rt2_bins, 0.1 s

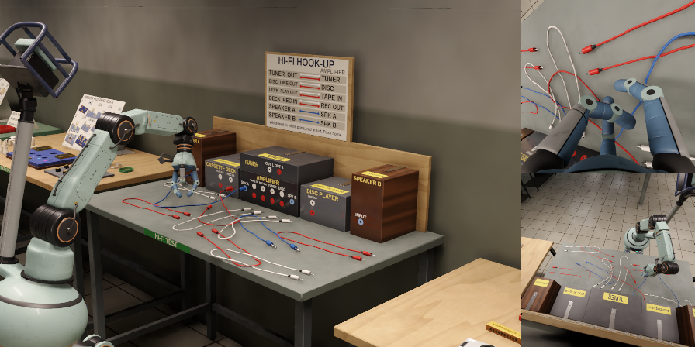R 497 19 69, -30 -35 -89, 64 61 -46, 28, tips 0 28 103, 17 10 147, -16 9 146. Base. Camera -935 -1950 745, 66 71 -24, 73 -68 0

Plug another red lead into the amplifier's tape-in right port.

0 124 127 126 121 134 155 204 128 128 128 128 128 128 128 128 128 128 128 128
